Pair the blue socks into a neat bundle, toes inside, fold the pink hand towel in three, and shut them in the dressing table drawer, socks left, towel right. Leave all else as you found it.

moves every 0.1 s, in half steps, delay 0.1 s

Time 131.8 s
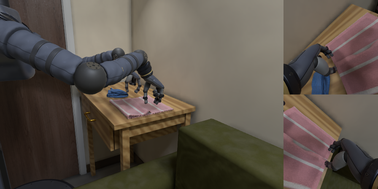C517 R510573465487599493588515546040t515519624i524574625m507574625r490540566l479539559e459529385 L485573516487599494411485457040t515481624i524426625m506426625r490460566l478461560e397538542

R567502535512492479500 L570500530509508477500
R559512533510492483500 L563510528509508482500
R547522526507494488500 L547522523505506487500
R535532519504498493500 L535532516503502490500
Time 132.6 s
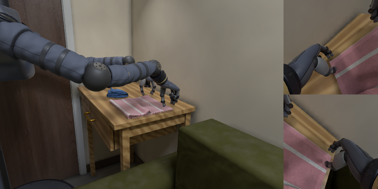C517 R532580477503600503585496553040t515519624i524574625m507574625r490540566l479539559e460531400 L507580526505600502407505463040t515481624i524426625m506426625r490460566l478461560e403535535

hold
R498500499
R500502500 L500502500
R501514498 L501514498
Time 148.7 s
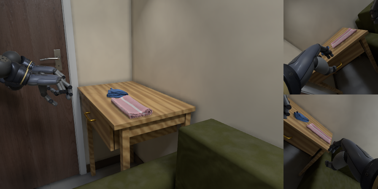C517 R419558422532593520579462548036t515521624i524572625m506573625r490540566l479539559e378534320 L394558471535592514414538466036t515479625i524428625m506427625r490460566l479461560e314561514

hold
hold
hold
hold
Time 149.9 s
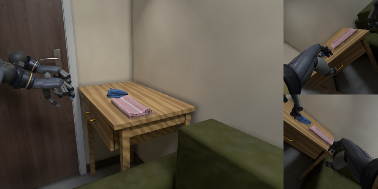C517 R418563431535591524576458549036t515521624i524572625m506573625r490540566l479539559e377543328 L399558477535593513413537469051t515486625i524420625m506419625r490460566l479461560e313559518

R481548591510492487500e484562570 L544500554500514500500
R481550591510492487500 L547500558500514500500
R482550589510492487500 L547500558499512502500e498468538
R482550589510490487500 L546500555499512502500e503468534
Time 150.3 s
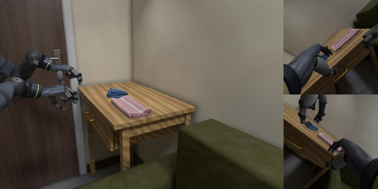C517 R414574452541585532569448550036t515521624i524572625m506573625r490540566l479539559e373558344 L409558489535593509409536478054t515487625i524419625m506418625r490460566l479461560e312554526

R482548589510490487500 L546500555500514500500e503470530
R482548589509492489500 L548500556500514500500
R482550589509492489500 L548500556499512502500
R483550588510492487500e471524571 L545500557499512502500
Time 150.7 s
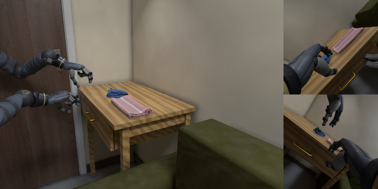C517 R410584472546579541560438551036t515521624i524572625m506573625r490540566l479539559e367567359 L419558501534594505407535487054t515487625i524419625m506418625r490460566l479461560e313547533

R487548581509492489500 L546500555500512500500
R498542566507494492500 L546500555500512500500
R505538550505496496500 L546500555501514503500
R513536536502498497500 L546500555501514503500
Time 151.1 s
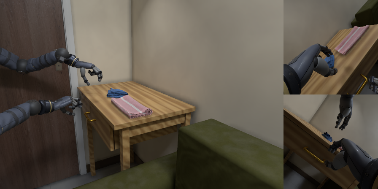C517 R407595490550572548552431550036t515521624i524572625m506573625r490540566l479539559e361571375 L429559514533594502406533496054t515487625i524419625m506418625r490460566l479461560e316540536

R520536528 L546500555500512500500
R522536525 L546500555500512500500
R523536523 L545500553500512500500
R526536523 L541500548500510500500
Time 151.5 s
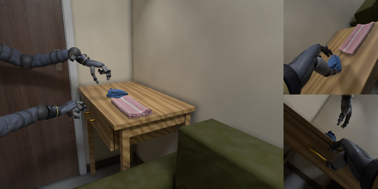C517 R411603498550571549551430550036t515521624i524572625m506573625r490540566l479539559e360571384 L440559526532595499405532505054t515487625i524419625m506418625r490460566l479461560e323533537

R526534523 L534500541499510502500
R523532521 L525500531501508503500
R518528517 L517500522502504501500
R510514511 L508500510
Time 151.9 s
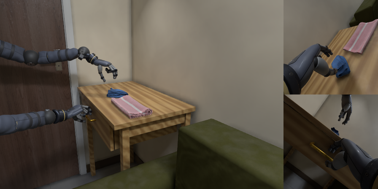C517 R417611503550571549551430550036t515521624i524572625m506573625r490540566l479539559e362569393 L447559535530595496406531512054t515487625i524419625m506418625r490460566l479461560e332528534

hold
R500500500
hold
hold
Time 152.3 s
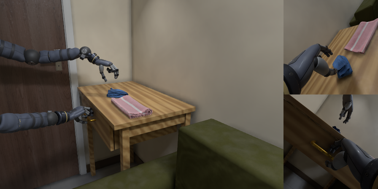C517 R418613504551571549551430550036t515521624i524572625m506572625r490540566l479539559e363568396 L448559537530595496406531513054t515487625i524419625m506418625r490460566l479461560e333527533

Rt500503500i500496500m500496500
Rt500504500i500495500m500495500
Rm500495500
Rt500503500i500495500m500495500
Rt500503500i500495500m500495500
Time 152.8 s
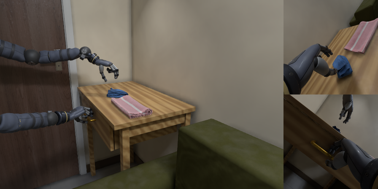C517 R418613504550571549551430550028t515525624i524568625m506568625r490540566l479539559e363568396 L448559537530595496406531513054t515487625i524419625m506418625r490460566l479461560e333527533

Rt500503500i500495500m500495500
Rt500503500i500495500m500495500
Rt500503500i500495500m500495500
Rt500504500i500495500m500495500
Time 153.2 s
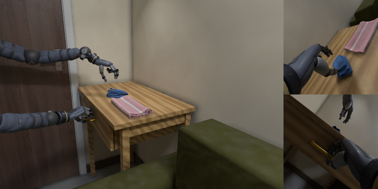C517 R418613504550571549551430550019t515528624i524562625m506562625r490540566l479539559e363568396 L448559537530595496406531513054t515487625i524419625m506418625r490460566l479461560e333527533

Rt500504500i500495500m500495500
Rt500504500i500499500m500495500
Rt500504501m500495500
Rt500504500m500495500
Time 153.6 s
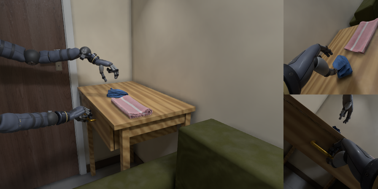C517 R418613504551571549551430550009t515532624i524558626m506555626r490540566l479539559e363568396 L448559537530595496406531513054t515487625i524419625m506418625r490460566l479461560e333527533

Rt500504499i499495499m500497499
Rt501514495i498490497m499493496r500500498l500500498
Rt502523491i497486495m499489493r500500497
R495500497t503527488i497484493m499487492r500500497l500500497
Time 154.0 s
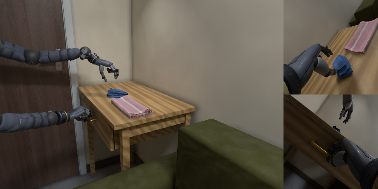C517 R418613504550571549551430550004t516536624i523557626m506553625r490540565l479539558e363568396 L448559537530595496406531513054t515487625i524419625m506418625r490460566l479461560e333527533

R481498489t503527487m499487492r500500497
R465496481t502525488i498484493r500500497l501501498
R448494474r500500497l501501498
R440494469t501522490i496482492r500500497l501501498
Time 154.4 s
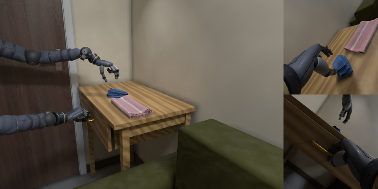C517 R415614502550571549551430550001t516539623i525558626m503551625r490540561l479540555e361569393 L449559537530595496406530513054t515487625i524419625m506418625r490460566l479461560e333527533

R426494460e470520445
R411494454r500501497l500500498
R405494448t501524489i498480492m502486492 L497496498
R403494447
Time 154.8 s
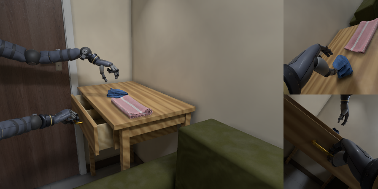C517 R400614494550571549551430550000t516539623i522558626m503551625r490541558l479541553e354573383 L449559537530595496406530513054t515487625i524419625m506418625r490460566l479461560e333527533

R402494449i496480492r499501499l500501499
R400494450t498525489m498488493l500501499
R401496451501498498500
R401494451m497489493r500501499e459502448
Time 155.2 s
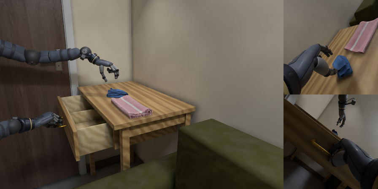C517 R381614483551571549551430550000t517539623i523556626m508550625r490542557l478541552e344576370 L449559537530595496406530513054t515487625i524419625m506418625r490460566l479461560e333527533

R402494449
R406494451
R421494460
R440494471t499518492i498486494m497490494
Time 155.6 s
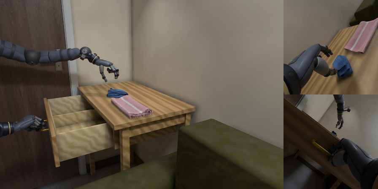C517 R363614473551571549551429549000t517540623i522556626m508550625r490542556l478541551e335576360 L449559537530595496406530513054t515487625i524419625m506418625r490460566l479461560e333527533

R464494483t500506498i500495498m499497498
Rt500499500i500501500m501501500
Rt500498500i500502500m501502500
Rt500497500i499502500m501502499
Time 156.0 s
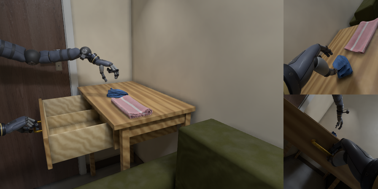C517 R358614470551571549551429549003t517538623i523559626m509553626r490542556l478541551e332576357 L449559537530595496406530513054t515487625i524419625m506418625r490460566l479461560e333527533

Rt500496500i499502500m500502499
Rt499487501i500510499m501515498r500500503l500499502
Rt499485501i500514498m499518498r500499504l500498505
Rt499489500i501511498m496519497r500498507l500499504
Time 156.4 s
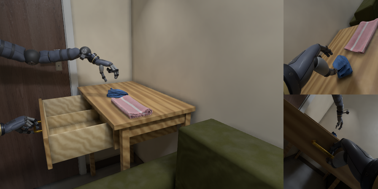C517 R357614470551571549550429550021t516529624i523567626m509564625r490542558l478541553e332576356 L448559537530595496406531513054t515487625i524419625m506418625r490460566l479461560e333527533

Rt499495500i501504500m497507500
Ri501499501m498499501r500500503l501500502
Rr500500502
Rr500500502l500500502
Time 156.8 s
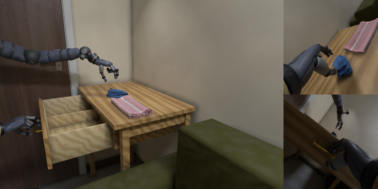C517 R357613470551571549550429550037t515521624i524573626m506574625r490540564l478540557e332576356 L448559537530595496406531513054t515487625i524419625m506418625r490460566l479461560e333527533

Rr500500502l500500502
hold
Rr500500501
Rl501499501
R497496498 L500500500
R484486488 L500504500
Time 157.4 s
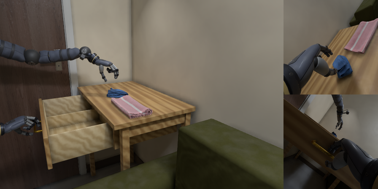C517 R357613470551571549550429550036t515521624i524573626m506573625r490540566l479539559e332576356 L448559537530595496406531513054t515487625i524419625m506418625r490460566l479461560e333527533

R473472475 L499506502
R479456469502502501500 L499508502
R493442468503504499500 L499510502500498500500
R513430470502504497500 L501512503
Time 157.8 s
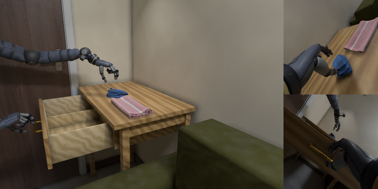C517 R353606464551570549551429549036t515521624i524573626m506573625r490540566l479539560e329574351 L448560537530595496406531512054t515487625i524419625m506418625r490460566l479461560e333527533

R526426471502504497500e512488468 L501514503501498498500
R537424480502504497500e518490478 L501514503
R549426492500504500500e518496492 L500516504500498500500
R566432514496504507500e526506518 L500516504
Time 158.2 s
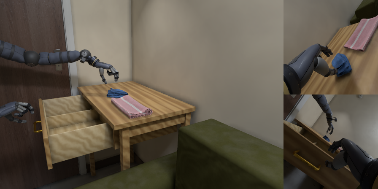C517 R360589459554569549551427546036t515521624i524573626m506573625r490540566l479539560e331572344 L448563538531595497406531511054t515487625i524419625m506418625r490460566l479461560e333529532

R581440532491502511500e542514543 L500516504500498500500
R589446546488502512500e559514565 L501514503
R592452548487500513500t500496500i500504499m500504500e574508575 L499514502500498500500
R595458540488500516500t500495500m500505500e585498569 L500512500
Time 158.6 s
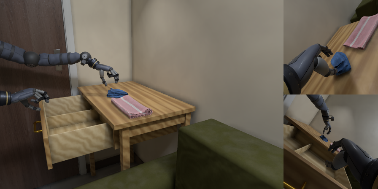C517 R378576467549576543557435550037t515521624i524573626m506573625r490540566l479539560e340574352 L448567538531595497405531510054t515487625i524419625m506418625r490460566l479461560e333530532

R599464529488502516500i500504500e587488557 L500510500
R604474509488502516500 L500508500
R608484490489502514500 L499510502500498500500
R610492479489504514500 L500512500
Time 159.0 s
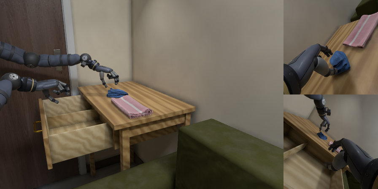C517 R400570471539585534565448555046t515516624i524577625m506578625r490540566l479539560e359572365 L448569539531595497405531509054t515487625i524419625m506418625r490460566l479461560e333531531

R609494477489506514500 L500512500
R609492477490506513500e568458499 L500510500
R611492478490504513500 L500510500
R611494478490504513500 L500510500
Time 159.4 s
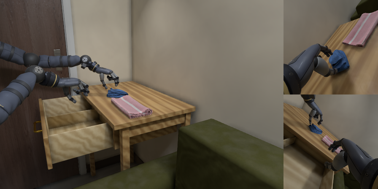C517 R425568466532591526572459556046t515516624i524577625m506578625r490540566l479539560e374564365 L448572539531595497405531509054t515487625i524419625m506418625r490460566l479461560e333531530

R609494477489506514500 L500512500
R608492478491506515500 L500510500
R611492478490504513500 L500510500
R611492478490504513500 L500510500
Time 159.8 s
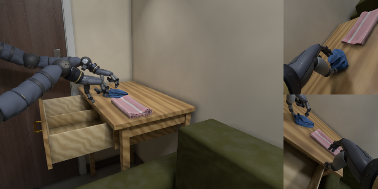C517 R449567461522596517578472556046t515516624i524577625m506578625r490540566l479539560e387553368 L448574539531595497405531509054t515487625i524419625m506418625r490460566l479461560e333532529

R609494477490504513500 L500510500
R606494479491504511500 L500508500
R600494480491506511500 L500508500
R579494484492504509500 L500506500
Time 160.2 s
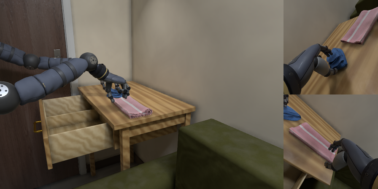C517 R473566456512599510582485556046t515516624i524577625m506578625r490540566l479539560e397542375 L448576539531595497405531509054t515487625i524419625m506418625r490460566l479461560e333533529

R554496488494502506500 L498504499
R526500495
hold
R500500500
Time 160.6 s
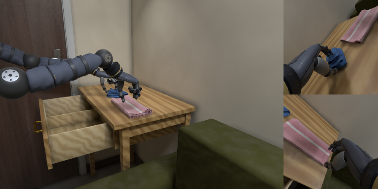C517 R483566454508599506583490555046t515516624i524577625m506578625r490540566l479539560e402533383 L448577539531595497405531509054t515487625i524419625m506418625r490460566l479461560e333533528

hold
L500502500
L500512500
L500522500
L500526500
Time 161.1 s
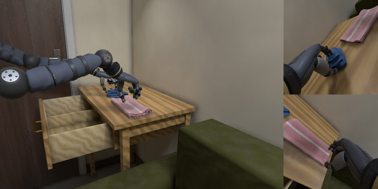C517 R483566454509599506583490555046t515516624i524577625m506578625r490540566l479539560e402533383 L448578539531595497405531509054t515487625i524419625m506418625r490460566l479461560e334534528

L500520500
hold
Lt500495500i500504500m500504500
L499506502t500494500i500505500m500505500
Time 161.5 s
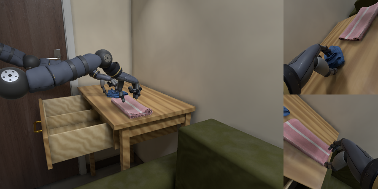C517 R483565454509599506583490555046t515516624i524577625m506578625r490540566l479539560e402533383 L448582539531595497405531509054t515487625i524419625m506418625r490460566l479461560e334535526

Li500505500m500505500
R500500500 L500506500t500495500i500505500m500505500
L500508500t500496500i500505500m500505500
L500508500t500496500i500505500m500505500
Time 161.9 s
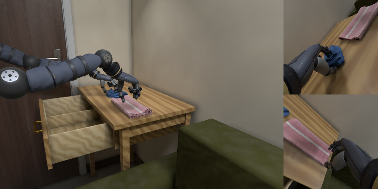C517 R483565454509599506583490555046t515516624i524577625m506578625r490540566l479539560e402533383 L448582539531595497405531509042t515481625i524424625m506424625r490460566l479461560e334535526

L500510500t500496500i500505500m500505500
L500510500t500496500i500505500m500505500
L500512500t500496500i500505500m500506500
L500512500t500496500i500506500m501506500
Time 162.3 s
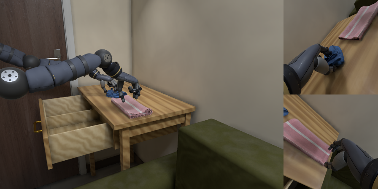C517 R483565454509599506583489555046t515516624i524577625m506578625r490540566l479539560e402533383 L448583539531595497405531509032t515477624i524430626m506430626r490460566l479461560e335535526

Lt500496500i500506500m501506500
Lt500496500i500506500m500506500
Lt500496500i500507499m500507499
Lt500496500i500508499m500507499
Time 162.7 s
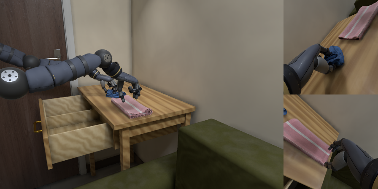C517 R483565454509599506583490555046t515516624i524577625m506578625r490540566l479539560e402533383 L448583539531595497405531509022t515472624i524435626m507435626r490460566l479461560e335535526

Lt499495500i499507499m500507499
L497512501t499495500i499507500m500507500
Lt499494499i499507499m500501499
Lt500493499i499502499
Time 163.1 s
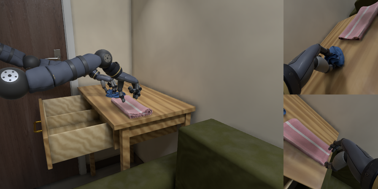C517 R483565454509599506583490555046t515516624i524577625m506578625r490540566l479539560e402533383 L449583539532595497406532509015t515469625i524440626m507439627r490460566l479461560e335535526

Lt500492499
L497512501
Lt500493499
Lt500493498i499506499m499504499
Lt501482493i498512496m499510496r500500498l500499498
Lt503471487i497517493m499516493r500500497l501500497
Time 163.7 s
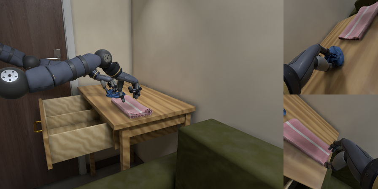C517 R483565454509599506583489555046t515516624i524577625m506578625r490540566l479539560e402533383 L449583539532595497406532509011t515464625i524439626m506437626r490460566l479461560e335535526

Lt503470485i497519492m499517492r500500497l501500497
Li497518493r500500497l501500497
Lt503472486m499515493r500500497
Lr500500497l500500498
Lr500500497l500500498e503512488
Lt503472486l500500498e503520479
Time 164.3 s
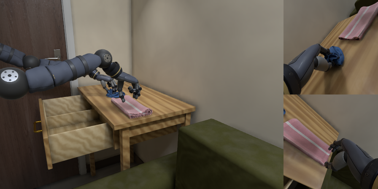C517 R483565454509599506583490555046t515516624i524577625m506578625r490540566l479539560e402533383 L449583539532595497406532509006t516461624i525441626m506439625r490460561l479461555e335535526

Lr500499497l500499498e504520477
Le505518475
Ll500499499e505518475
Lr499499499l500499499e508516475
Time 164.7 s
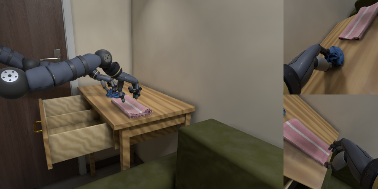C517 R483565454509599506583490555046t515516624i524577625m506578625r490540566l479539560e402533383 L449583539532595497406532509006t516461624i525441626m506440625r490459558l479460552e336539521

Le508512475
Lr500499499l500499499e509510473
Lr500498499
hold
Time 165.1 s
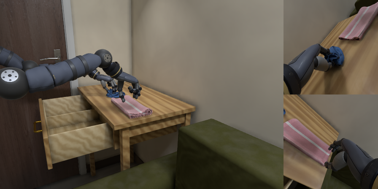C517 R483565454509599506583489555046t515516624i524577625m506578625r490540566l479539560e402533383 L449583539532595497406532509006t516461624i525441626m506440625r490458557l478459551e338542516

hold
hold
hold
L503490499
L507466500e510490499
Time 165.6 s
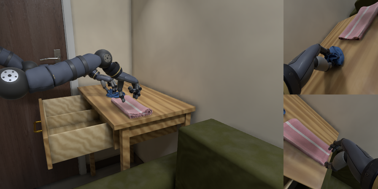C517 R483565454509599506583490555046t515516624i524577625m506578625r490540566l479539560e402533383 L449583539532595497406532509006t516461624i525441626m506440625r490457556l478458551e338542515

L509448501
L505436499
L495426501
L485422502499498502500
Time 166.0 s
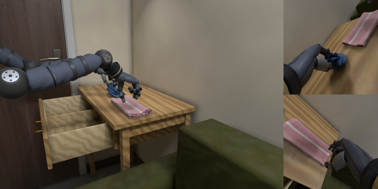C517 R483566454508599506583490555046t515516624i524577625m506578625r490540566l479539560e402533383 L450571539531595497405531509005t516461624i525441626m506441625r490457556l478458551e339540516

L462434505498490503500
L436450506499480506500
L414472507498472508500
L404488508498468508500
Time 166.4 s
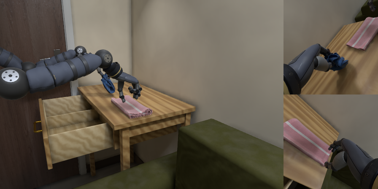C517 R483566454508599506583490555046t515516624i524577625m506578625r490540566l479539560e402533383 L439558540528596500404528498005t515461624i525441626m506441625r490457556l478458551e333544519

L401500511497466510500
L401504511497466510500e439546496
L399504510497466510500
L399504510496464511500
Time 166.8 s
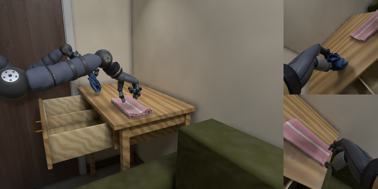C517 R483566454508599506583490555046t515516624i524577625m506578625r490540566l479539560e402533383 L417557542522597504406522473005t514461624i525441626m506440625r490457556l478458551e318555520

L399504510497464512500
L401504511497466512500t505471486
L403504510497466510500
L409504511497468510500
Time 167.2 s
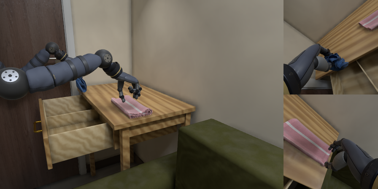C517 R483565454508599506583490555046t515516624i524577625m506578625r490540566l479539560e402533383 L395558544513599507416515448005t513461624i525442626m506440625r490457556l478458551e306562519

L428504508497476510500
L450504505498484508500
L475502504500492504500
hold
